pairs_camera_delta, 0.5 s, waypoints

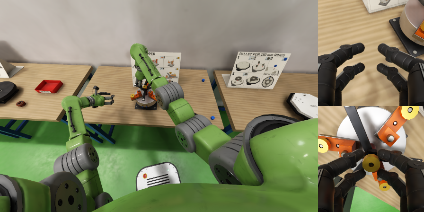R -105 -144 769, 0 56 83, 79 -51 34, 19, tips 19 -18 147, 18 18 147, -18 18 147, -18 -17 147. L -349 -62 762, 33 -22 92, 90 35 -24, 19, tips 18 18 147, 18 -18 147, -18 -18 147, -18 18 146. Base. Camera 740, 0 -56 -83

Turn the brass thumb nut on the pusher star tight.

R: position x=+0 y=+1 z=+0 rotation rx=+0.0 ry=-35.6 rz=-53.3 grip=+1 thumb thumb_x=+0 thumb_y=+0 thumb_z=+0 index index_x=+0 index_y=+0 index_z=+0 middle middle_x=+0 middle_y=+0 middle_z=+0 ring ring_x=+0 ring_y=-1 ring_z=+0 | L: position x=+0 y=+0 z=+0 rotation rx=+0.0 ry=-0.1 rz=+0.0 grip=+1 index index_x=+0 index_y=+0 index_z=+0 middle middle_x=+0 middle_y=+0 middle_z=+0 ring ring_x=+0 ring_y=+0 ring_z=+0 | base forward=+0 left=+0 turn_left=+0.0
